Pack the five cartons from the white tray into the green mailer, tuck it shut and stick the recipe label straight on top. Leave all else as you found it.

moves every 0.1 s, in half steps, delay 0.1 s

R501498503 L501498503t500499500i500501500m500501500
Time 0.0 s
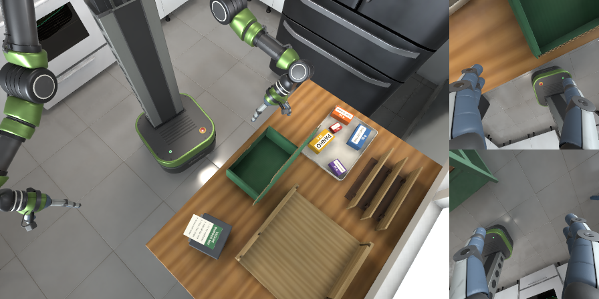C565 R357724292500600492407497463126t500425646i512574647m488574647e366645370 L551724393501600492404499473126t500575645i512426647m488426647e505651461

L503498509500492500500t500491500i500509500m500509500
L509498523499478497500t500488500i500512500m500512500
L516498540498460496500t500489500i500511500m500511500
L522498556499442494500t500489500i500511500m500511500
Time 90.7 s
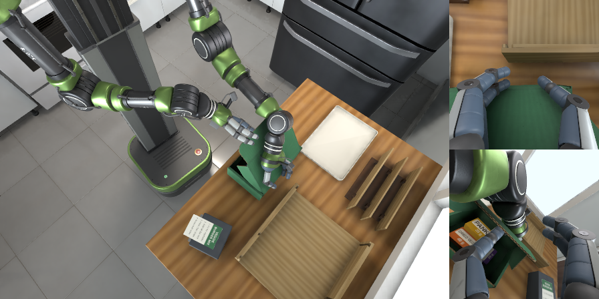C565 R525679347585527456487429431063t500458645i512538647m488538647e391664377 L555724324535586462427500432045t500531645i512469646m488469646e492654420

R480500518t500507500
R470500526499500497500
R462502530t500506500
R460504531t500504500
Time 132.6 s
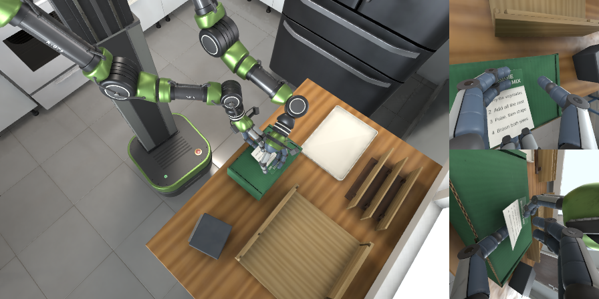C565 R538716354564550441537413466036t500469645i512522647m488522647e424653379 L547721336497587451423467445044t500531645i512469646m488471646e497653424

R491498506t500504501
R491500506t500504500 Lm500485502
R490500508t500504500
R487500508t500504499
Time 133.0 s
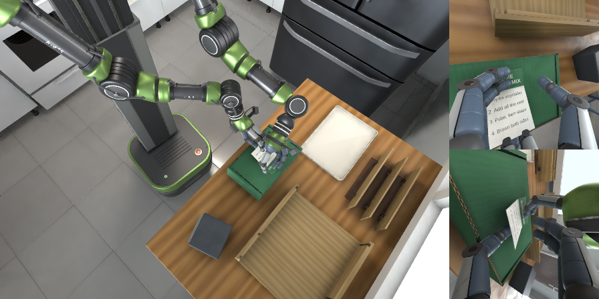C565 R537716354564550441537413466033t500472646i512522647m488522647e424654380 L547721336497587451423467445044t500531645i512469646m488471646e497653424

R486498510
R486498510t500503499 Lm500484503
R488496511
R489498509 Lm500484503
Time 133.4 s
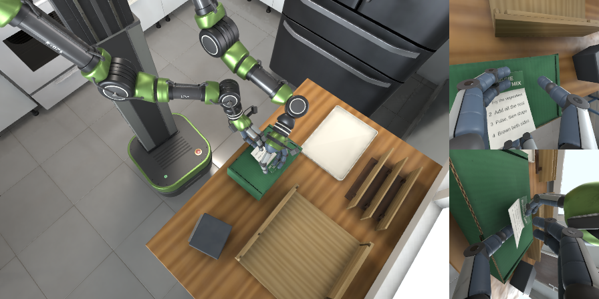C565 R536717355564550441536413466030t500475646i512522647m488522647e422654380 L547721336497587451423467445044t500531645i512469646m488470646e497653424

Rt500502499
L496510499
Rt500503498
hold
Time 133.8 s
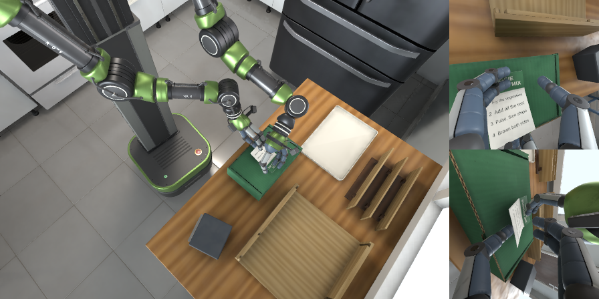C565 R535717356564550441536413466030t500475646i512522647m488522647e422655380 L547720336497587451423467445044t500531645i512469646m488470646e497654425

Lm500483502
hold
R494498505
R493498507t500501499 Lm500483503
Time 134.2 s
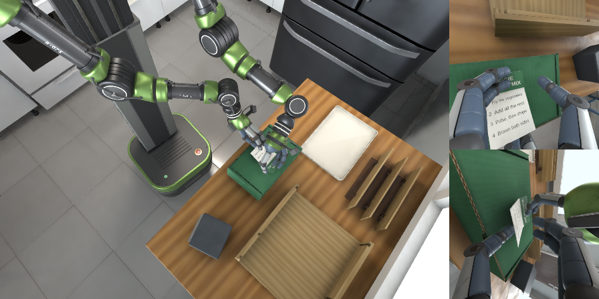C565 R535716356564550441536413466029t500476645i512522647m488522647e421655380 L547720336497587451423467445044t500531645i512469646m488470646e497654425

R491498506
R490498508
R491498506t500500501
Rt500500501
